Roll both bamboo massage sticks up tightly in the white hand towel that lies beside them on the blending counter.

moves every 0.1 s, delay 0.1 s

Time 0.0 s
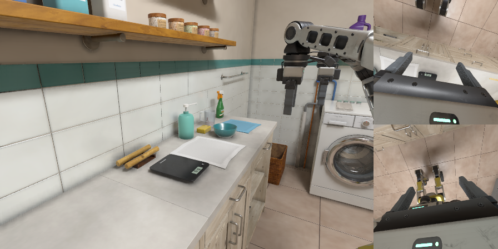C517 R627540451500600500549500587110e689510478 L578537408500600500451500413110e605503345

hold
B500500497
B500500488
B500500477
B500500466
L500500501 B500500455
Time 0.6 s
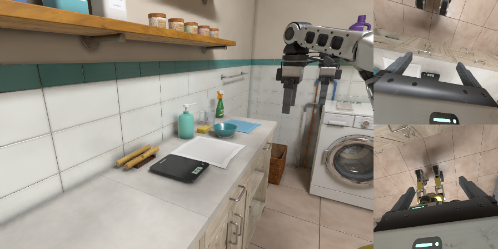C517 R630540453500600500553500585110e692510478 L579537413500600500447500415110e604503347

R501500501 B500500446
L501500501 B500500438
B500500432
B500500427
B500500424
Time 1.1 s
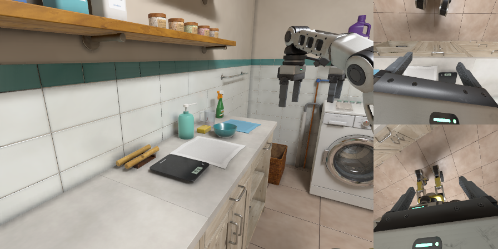C517 R648540462500600500571500570110e713510472 L589537434500600500429500430110e599503363

B500500423
B500500423
B500500426
B500500430
B500500436
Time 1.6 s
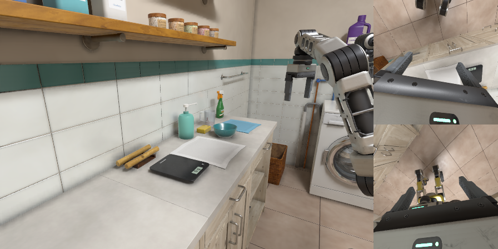C517 R673540466500600500588500547110e738510457 L609537456500600500412500453110e597503386

B500500443
B500500452
B500500461
B500500472
R499500500 L499500500 B500500484
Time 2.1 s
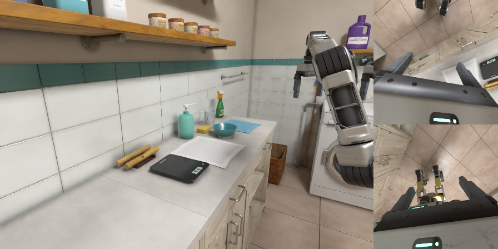C517 R689540464500600500596500529110e752510443 L624537467500600500404500470110e600503402

L498500499 B501500496
B507500508
R499500500 B516500521
B526501534
B535502546
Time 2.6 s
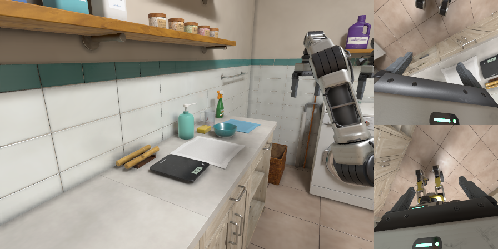C517 R686540469500600500595500532110e751510446 L620537470500600500405500468110e599503404

B542502555
B548502563
R499500501 L499500500 B553503569
B557504574
B558504576
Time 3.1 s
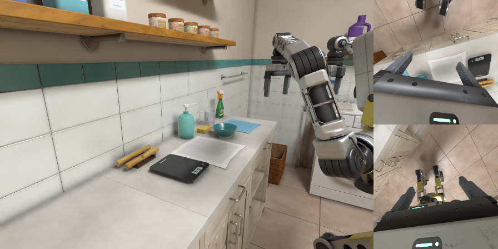C517 R655540493500600500585500553110e726510483 L591537479500600500415500447110e586503409

B557504575
R500500499 B554504571
B550504566
B545503559
B538502550
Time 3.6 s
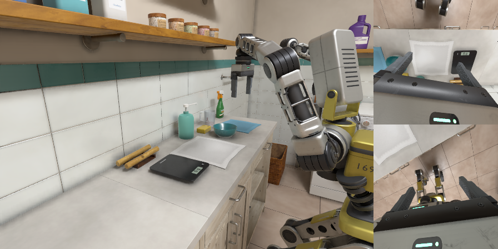C517 R616540509500600500569500572110e683510520 L558537480500600500431500428110e569503411

L501500500 B530501539
R502500500 B520500527
B510500514
L502499501
hold
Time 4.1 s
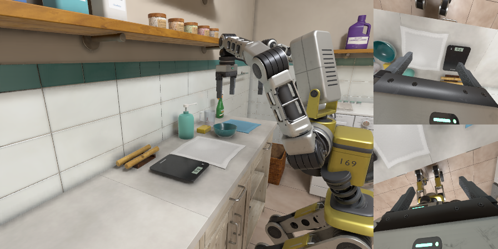C517 R595540514500600500559500581110e659510534 L541537477500600500441500419110e561503411

hold
R500500500
hold
hold
L485509496502492501492e488505491
L469518492505485501484e475510482
